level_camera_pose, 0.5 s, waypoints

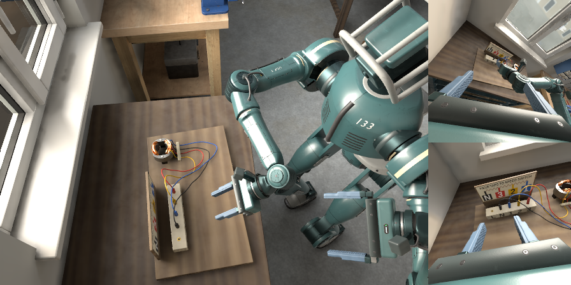R -29 888 344, -81 58 -13, -16 -1 99, 60. L 222 701 224, -85 48 22, -1 -43 90, 110. Base. Camera 1062, -4 85 53, 100 5 0
R493722336419558487484499599060 L555675306415548522499457590110 B500500500

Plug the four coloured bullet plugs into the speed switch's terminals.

done
